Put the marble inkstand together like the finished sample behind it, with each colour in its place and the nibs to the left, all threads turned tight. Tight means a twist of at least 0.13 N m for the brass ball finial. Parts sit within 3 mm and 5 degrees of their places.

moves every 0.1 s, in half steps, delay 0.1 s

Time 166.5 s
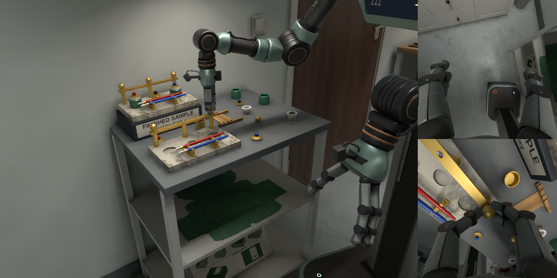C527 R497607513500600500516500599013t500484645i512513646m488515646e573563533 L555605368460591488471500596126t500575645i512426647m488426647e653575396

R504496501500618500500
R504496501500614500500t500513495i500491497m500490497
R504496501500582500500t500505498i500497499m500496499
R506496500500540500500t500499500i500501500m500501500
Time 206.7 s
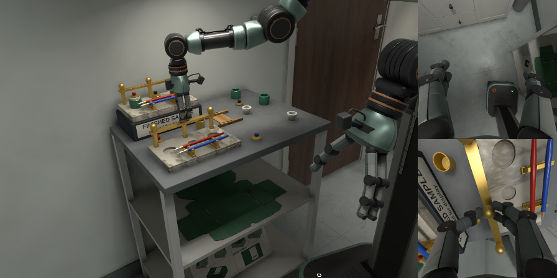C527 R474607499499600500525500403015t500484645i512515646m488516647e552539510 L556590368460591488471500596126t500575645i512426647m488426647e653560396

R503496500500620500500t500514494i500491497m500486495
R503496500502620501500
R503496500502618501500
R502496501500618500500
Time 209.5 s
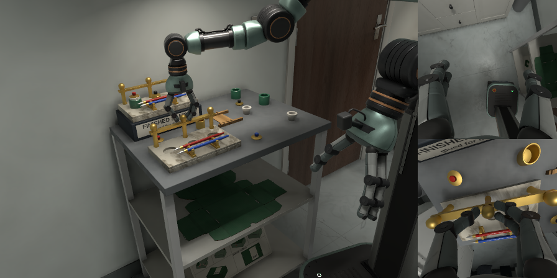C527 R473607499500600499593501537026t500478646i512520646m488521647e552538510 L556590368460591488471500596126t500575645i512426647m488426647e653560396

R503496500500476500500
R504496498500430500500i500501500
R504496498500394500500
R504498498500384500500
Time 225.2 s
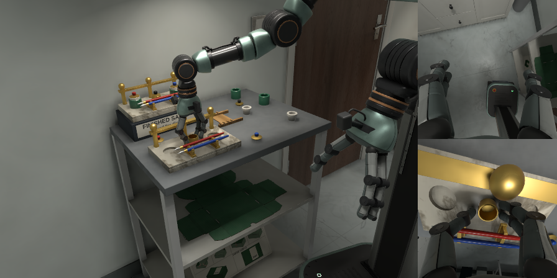C527 R481621487502600501568498573040t500471646i512528647m488528647e555541502 L556590368460591488471500596126t500575645i512426647m488426647e653560396

R506468502
R516458508t500505500i500495500m500494500
R537458518
R562468531500498500500t500505500i500495500m500494500
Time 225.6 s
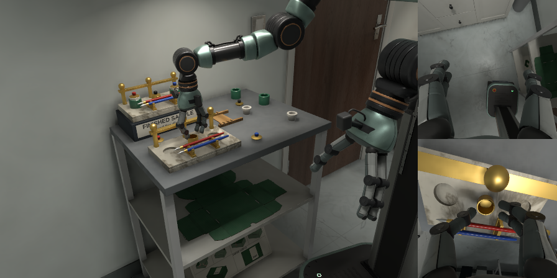C527 R483615488502600501568498573036t500473646i512526647m488526647e558543503 L556590368460591488471500596126t500575645i512426647m488426647e653560396

R583480544500494500500t500505500i500495500m500494500
R595490561500486500500t500503499i500498499m500497499
R596498578498474499500t500507498i500495499m500494498
R584502593498460499500t500502499i500499499m500498499
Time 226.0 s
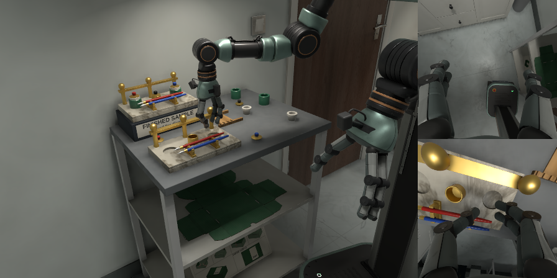C527 R497612495501600501565499576026t500478645i512521647m488520647e574553514 L556590368460591488471500596126t500575645i512426647m488426647e653560396

R564506601500444500500t500506499i500496499m500495499
R545506603500434500500t500499501i500500501m500501501
R536506606500428500500t500502500i500498500m500499500
R532506605498426499500t500497501i500501501m500502501
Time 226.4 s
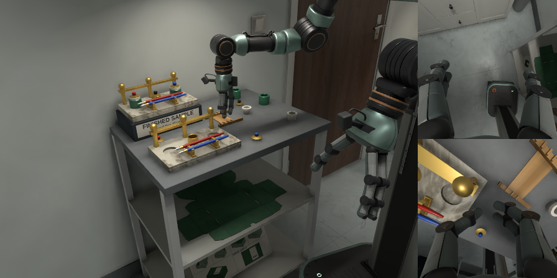C527 R511613518501600501527499596019t500482645i512519646m488517646e587553535 L556590368460591488471500596126t500575645i512426647m488426647e653560396

R532506602498428499500
R532506605500428500500
R533504604500428500500
R532506602500428500500m500501500
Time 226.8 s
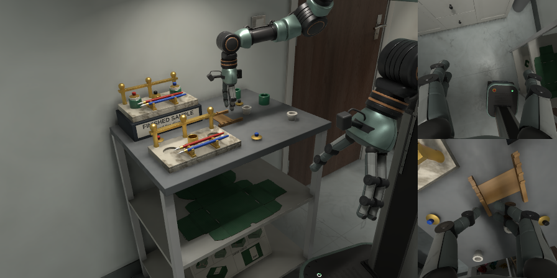C527 R517615539501600501477500597022t500480645i512519646m488518647e592544556 L556590368460591488471500596126t500575645i512426647m488426647e652560396

R532506602500428500500
R532506602500428500500
R532506602500428500500
R530506598499430502500
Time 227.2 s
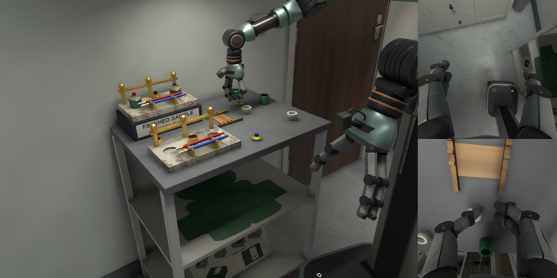C527 R523617561501600501433500574022t500480645i512519647m488519647e596530571 L556590368460591488471500596126t500575645i512426647m488426647e652560396

R528508591500434500500
R525512576500444500500
R519516552500460500500
R514514533500476500500
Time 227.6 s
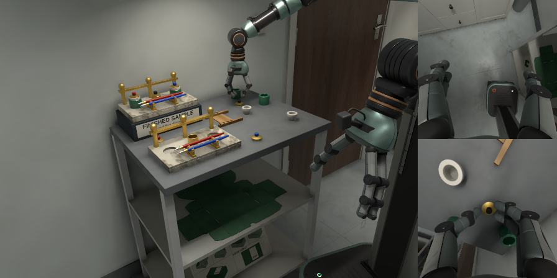C527 R528619578500600500408500540022t500480645i512519647m488519647e596520578 L556590368460591488471500596126t500575645i512426647m488426647e652560396

hold
hold
hold
hold
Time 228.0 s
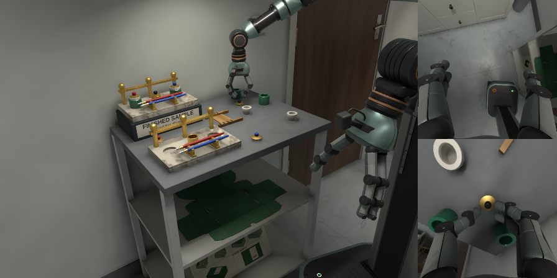C527 R529621581500600500406500534022t500480645i512519647m488519647e596520578 L556590368460591488471500596126t500575645i512426647m488426647e652560396

hold
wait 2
R503508497500498500500
R502520494t500503500i500496500m500496500
R502526494t500504500i500495500m500495500
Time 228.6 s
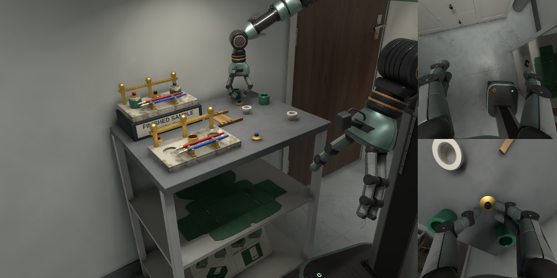C527 R529622581500600500406500533022t500480645i512519647m488519647e597521577 L556590368460591488471500596126t500575645i512426647m488426647e652560396

R503522497t500504500
Rt500504500i500495500m500495500
R503502500t500504500i500495500m500495500
Rt500504500i500495500m500495500
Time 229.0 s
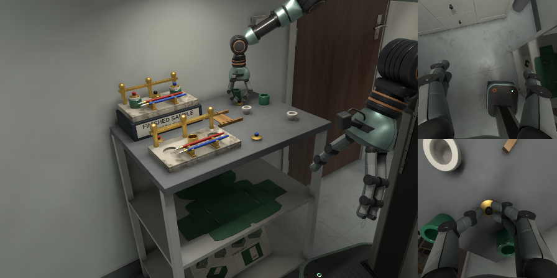C527 R529626580501600500406501533012t500485645i512514647m488514647e597526574 L556590368460591488471500596126t500575645i512426647m488426647e652560396

Rt500504500i500495500m500495500
Rt500504500i500495500m500495500
Rt500499500i500495500m500500499
Rt500503498i500497498m500497498
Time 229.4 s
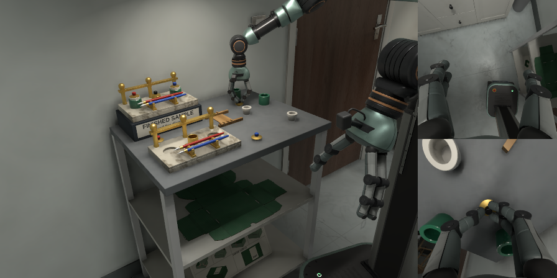C527 R529626580500600500406500533005t500487646i512509647m488510647e597526574 L556590368460591488471500596126t500575645i512426647m488426647e652560396

Rt500508496i500495497m500494497
Ri500496497
hold
Ri500497499
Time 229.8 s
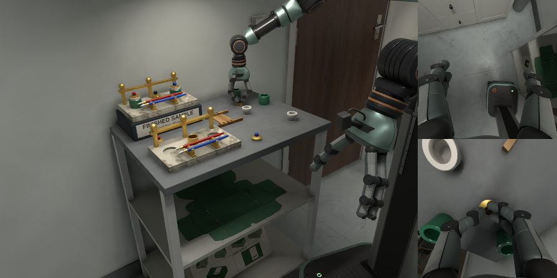C527 R529626580500600500406500533003t500488645i512507646m488509646e597526574 L556590368460591488471500596126t500575645i512426647m488426647e652560396

Rt500506498
hold
R503494497
R502478494
